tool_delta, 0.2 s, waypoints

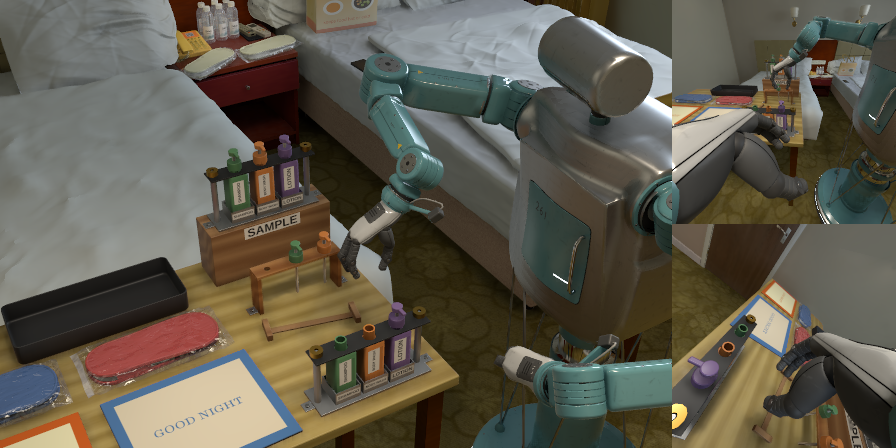R 53 1010 1328, 0 100 0, -95 0 -30, 41, tips 16 19 124, 24 75 126, 7 75 125. L 313 969 985, 38 76 52, 81 0 -59, 58, tips 15 -10 124, 24 -83 125, 7 -83 125. Base. Camera 1220, -1 56 83, 100 1 0

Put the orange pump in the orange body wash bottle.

R446507503500500500501t500500500i500500500m500500500 L500500500500500500501t500500500i500500500m500500500
